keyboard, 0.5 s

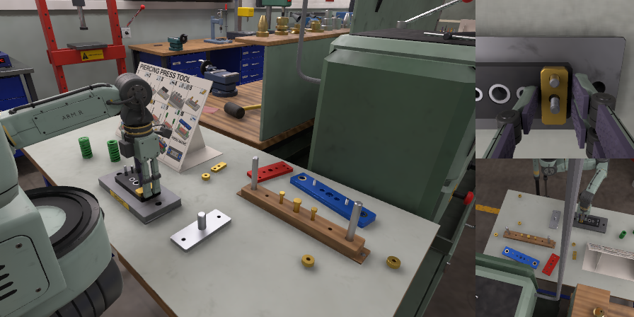R -226 426 644, 0 100 0, 72 0 -69, 33. Base. Camera 485, 1 47 88, 100 -2 0

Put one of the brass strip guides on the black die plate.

> d21 r38 w9 q1 z8
